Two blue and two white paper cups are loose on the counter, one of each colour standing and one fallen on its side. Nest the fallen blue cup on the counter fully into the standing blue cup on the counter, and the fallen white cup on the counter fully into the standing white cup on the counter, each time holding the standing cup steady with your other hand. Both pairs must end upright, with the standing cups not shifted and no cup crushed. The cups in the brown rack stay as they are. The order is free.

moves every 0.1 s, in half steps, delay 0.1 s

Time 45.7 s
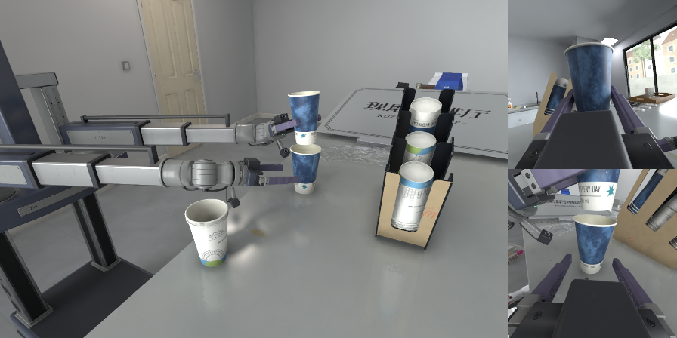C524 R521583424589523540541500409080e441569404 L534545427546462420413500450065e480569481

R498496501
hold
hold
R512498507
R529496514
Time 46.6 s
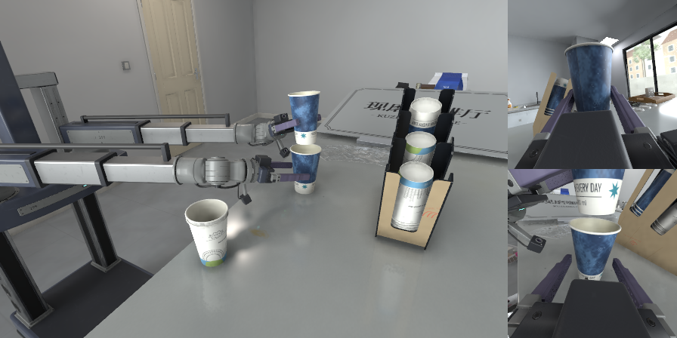C524 R532583429589522540541500409080e452569408 L534545427546462420413500450065e480569481

R517474509503500491500
R510474505503500491500
R507476504504500493500
R507480502503500495500
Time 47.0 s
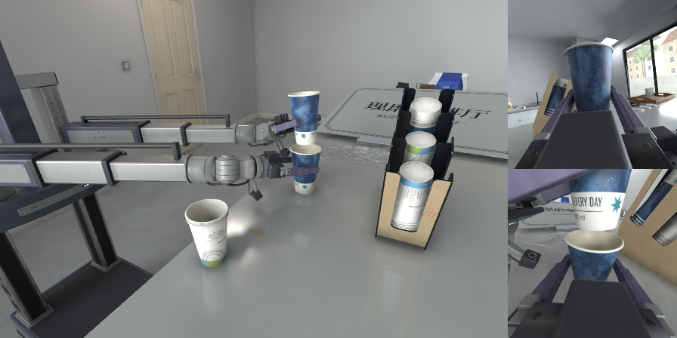C524 R536578431590515540541500409080e455569409 L534545427546462420413500450065e480569481

R502488501501500498500
hold
R498494501500500500500
hold
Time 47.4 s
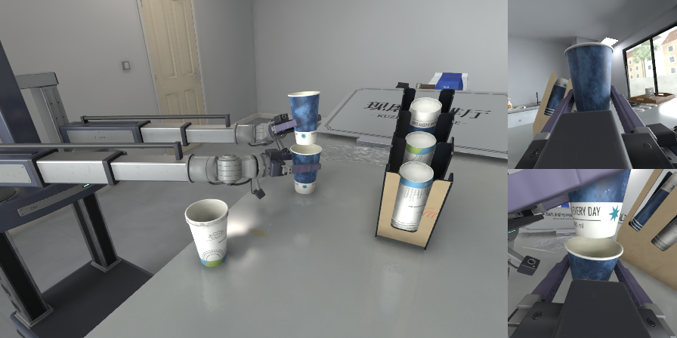C524 R537577432591512541541500409080e455569409 L534545427546462420413500450065e480569481

R498496501500500500497
hold
hold
R498496499500500500496
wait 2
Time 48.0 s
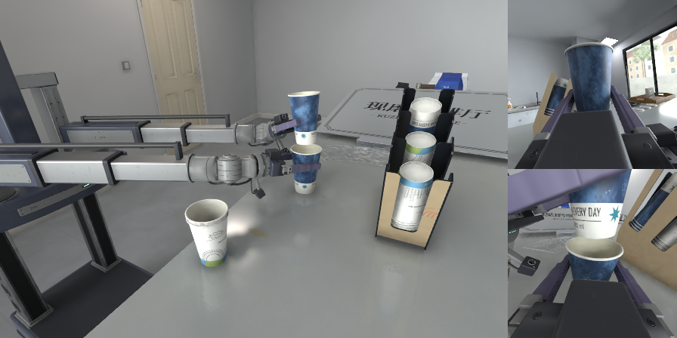C524 R537577432591512541541500409077e455569409 L534545427546462420413500450065e480569481

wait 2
L501508496505500503500
L502520493511500507500
L503534491516500510500
L503544491520500511500
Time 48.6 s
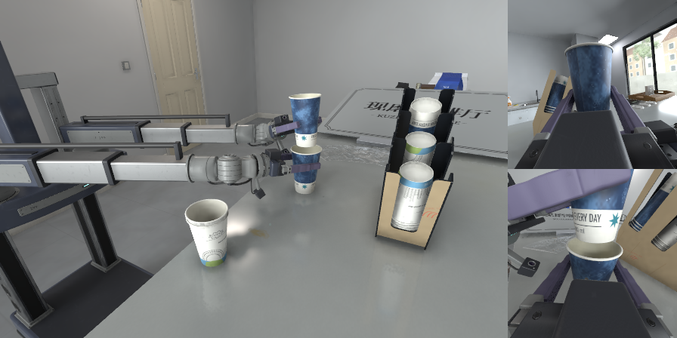C524 R537577432591512541541500409076e455569409 L535547427547465419413500450064e480569481

L503544491520500511500
L500538494517500509500
L498534494515500508500
L499528496513500509500
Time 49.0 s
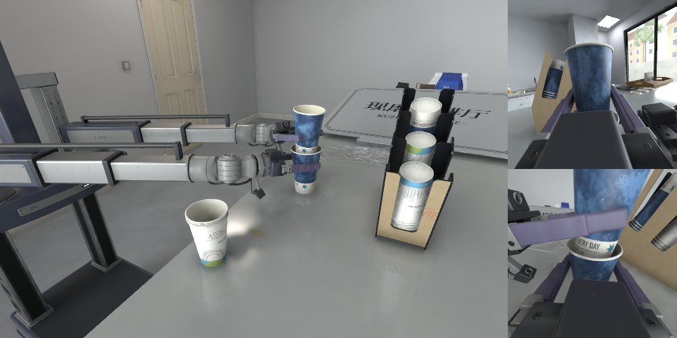C524 R537577432591512541541500409076e455569409 L536557425549481415413500450065e480569482

L499520498510500505500
L499512498507500504500
L498506499
L498500499
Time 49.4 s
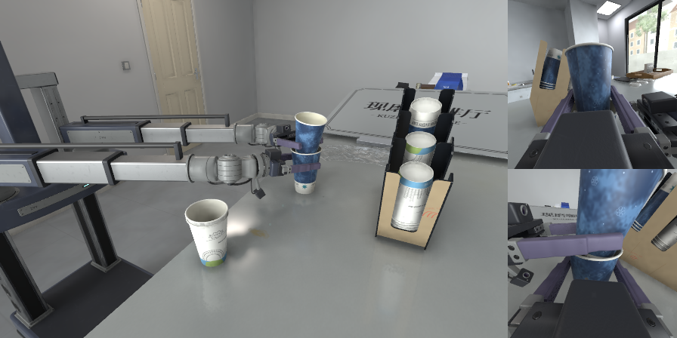C524 R537577432591512541541500409076e455569409 L536562424550488414413500450065e480569482

hold
hold
R498496499500500500497 L498496499502500499515
R498496499500500500496
R498496501500500500508
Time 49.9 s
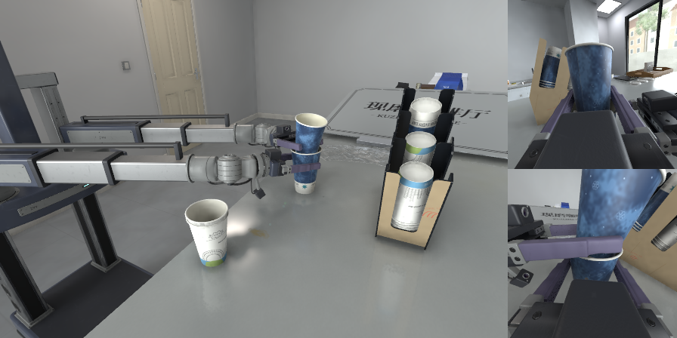C524 R537577431591512541541500409075e455569409 L536562424550489414413500450065e480569482

R498496501500500500508
R498496501500500500508 L498496501
hold
hold
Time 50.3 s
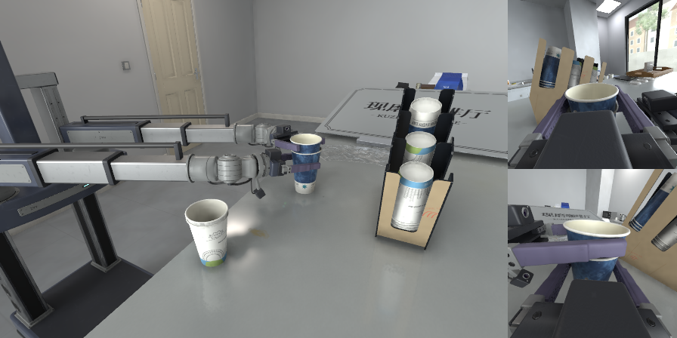C524 R537577432591512541541500409074e455569409 L536562424550489414413500450080e480569482

hold
hold
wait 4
R498496501500500500490
hold
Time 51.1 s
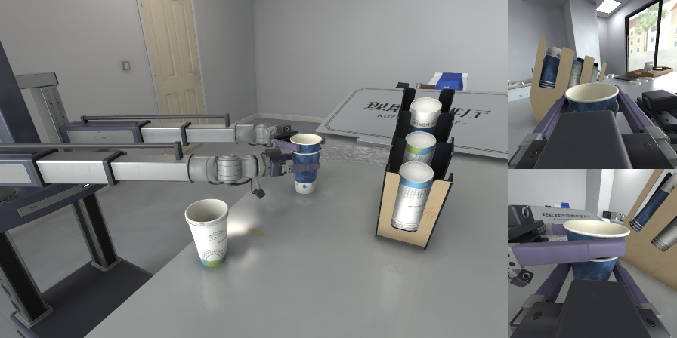C524 R537577432590512541541500409073e455569409 L536562424550489414413500450080e480569482

hold
hold
hold
hold
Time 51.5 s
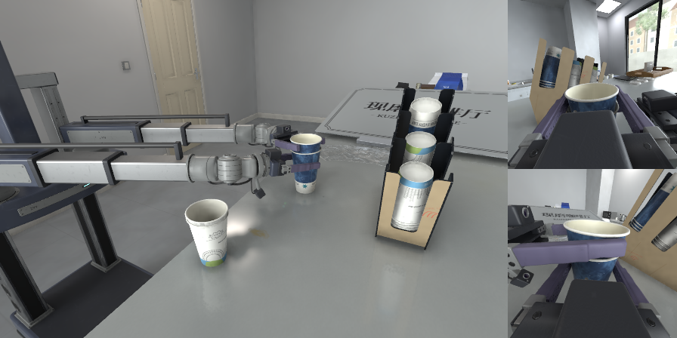C524 R537577432590512541541500409072e455569409 L536562424550489414413500450080e480569482

hold
hold
hold
R498496499500500500500 L492496509500500500500
L485496519
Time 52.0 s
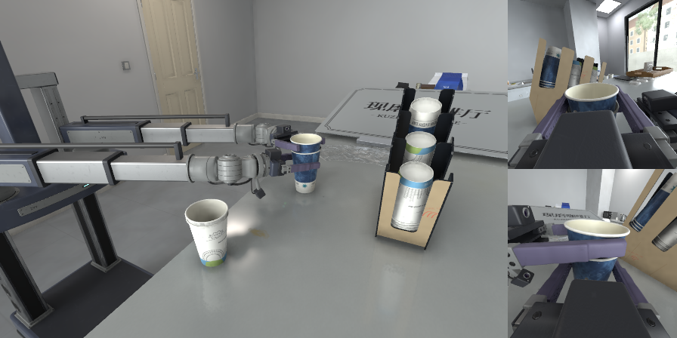C524 R537577432590512541541500409071e455569409 L536562424549489414413500450080e480569482

L478496532
L475498541
L477498536
hold
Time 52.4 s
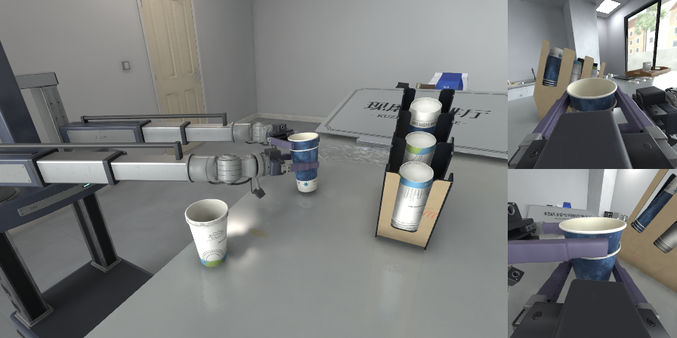C524 R537577433590512542542499409071e455569409 L532562430549489414413500450080e477569486

hold
L496496501
hold
R498496499500500500500 L498496499
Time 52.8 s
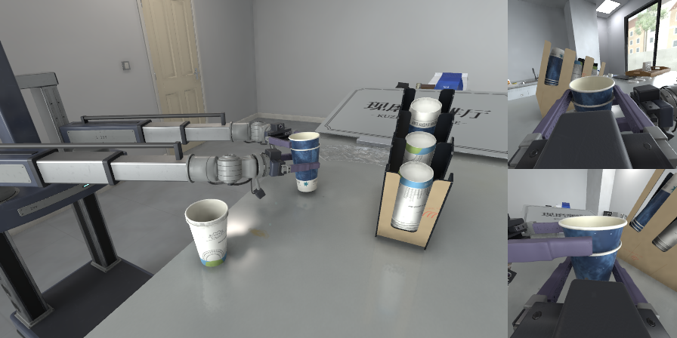C524 R537577432590512541542500409070e455569409 L532562432549489414413500450080e476569488

hold
hold
hold
L498498499
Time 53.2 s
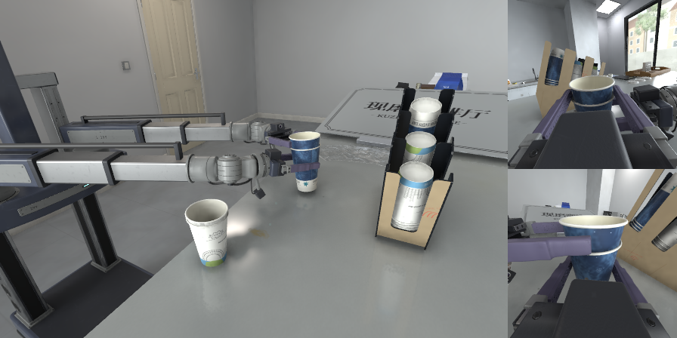C524 R537577432590512541541500409070e455569409 L532562432549489414413500450080e476569488

L496498501
L487498519
R498496501 L473498542
L456498569
L450498584
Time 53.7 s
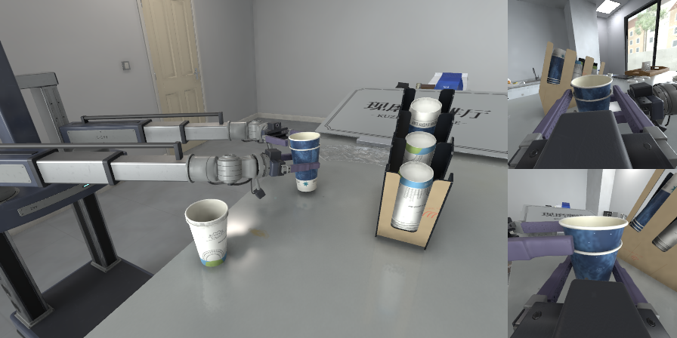C524 R537577432590512541542500409071e455569409 L527562440550489414413500450080e471569495

L455496572500500500500
L467496551
L482498524
hold
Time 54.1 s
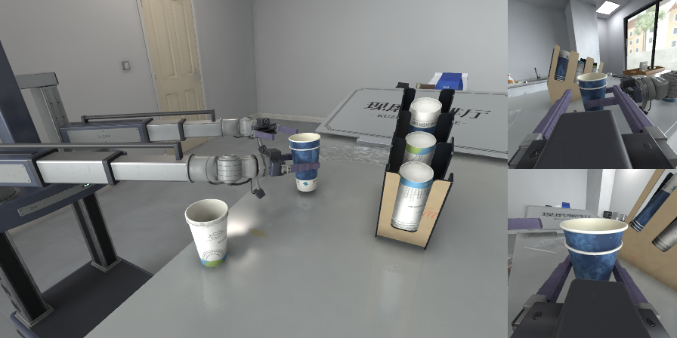C524 R537577432590512541542500409071e455569409 L520562451550489414413500450080e464569505

hold
hold
hold
hold
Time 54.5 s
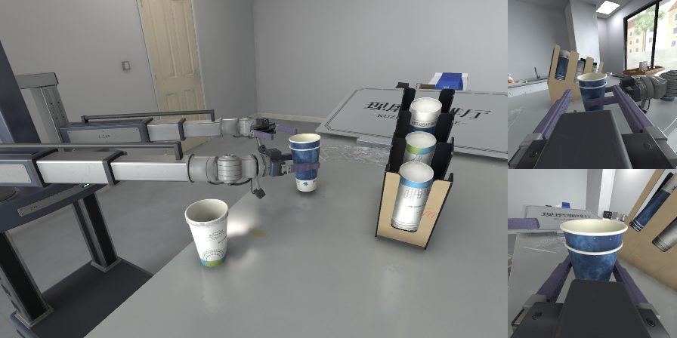C524 R537577432590512541542500409072e455569409 L520562451550489414413500450080e464569505

L498496501
hold
hold
hold
R496502499499500502500
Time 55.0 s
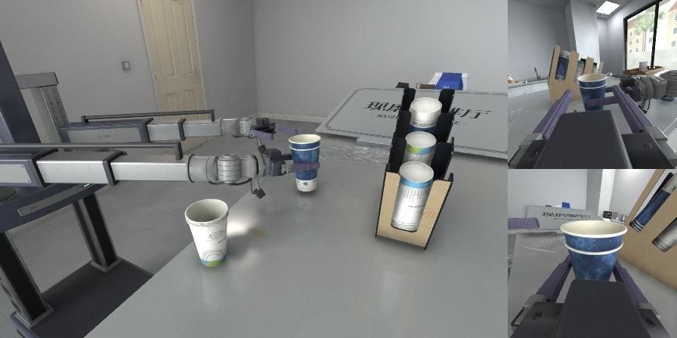C524 R537577432590512541542500409072e455569409 L520562452550489414413500450080e464569505

R494506500
R492508500497502505500
R492508500
R496504499499500502500
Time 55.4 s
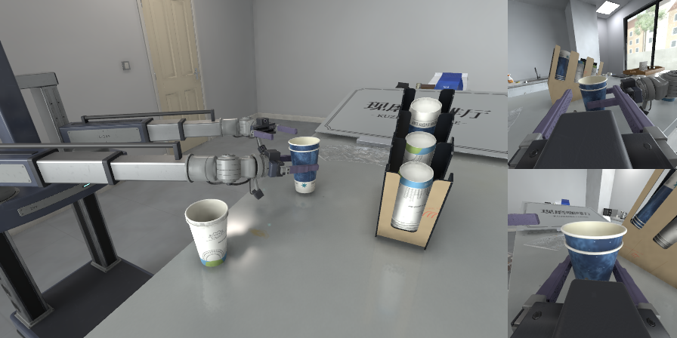C524 R536579432590515540541500409072e455569409 L520562452550489414413500450080e464569505

R498500499
hold
L500498500
R498498499500500500510
hold
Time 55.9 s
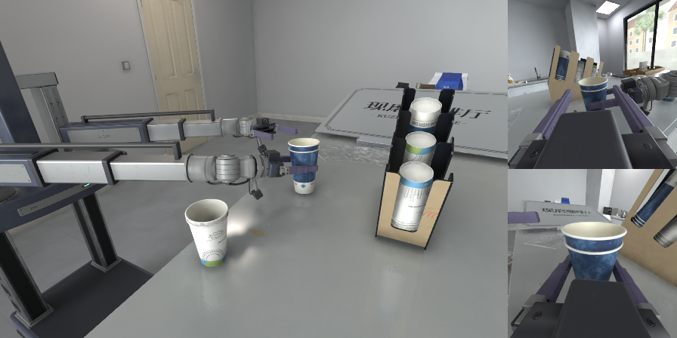C524 R536579432590516541541500409072e454569409 L520562452550489414413500450080e464569505

hold
hold
R498498501
hold
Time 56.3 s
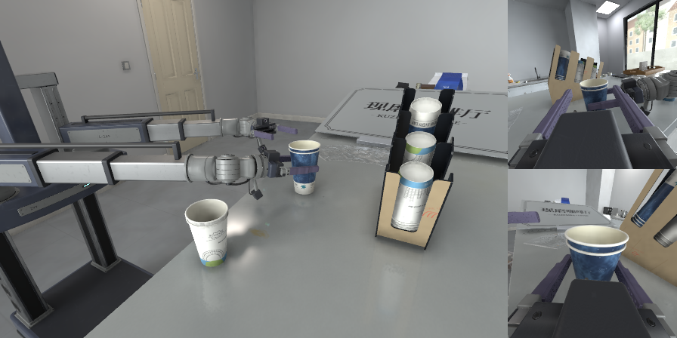C524 R536579432590516541541500409080e454569409 L520562452550489414413500450080e464569505

hold
hold
R493508496497500505500
R483518493497500509500
R473526487495500512500
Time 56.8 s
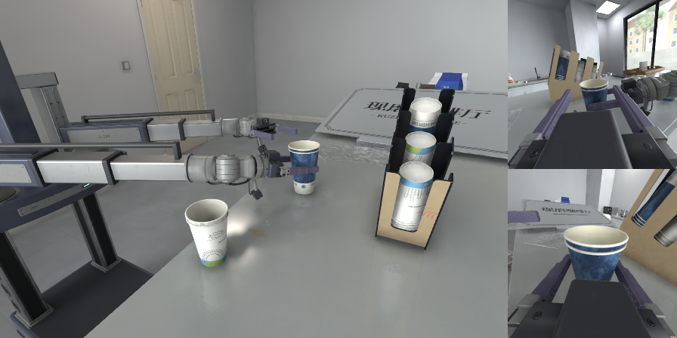C524 R535581432590519540541500409080e453569409 L520562452550489414413500450080e464569505

R461528480494500514500
R440520472
R420506463
R411500460
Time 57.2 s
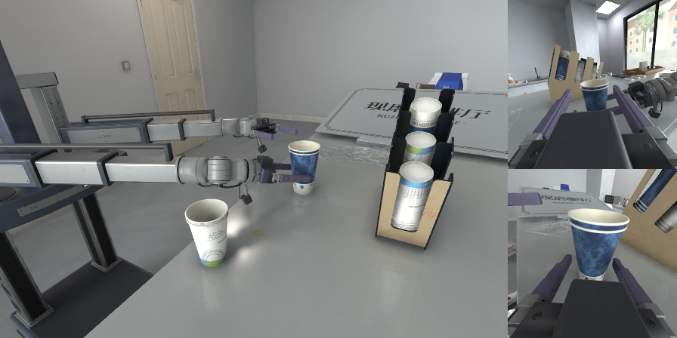C524 R528585428588526540541500409080e448569407 L520562452550489414413500450080e464569505

R414498463
R430498469500500500500 L498498499
R449498478
R473498487
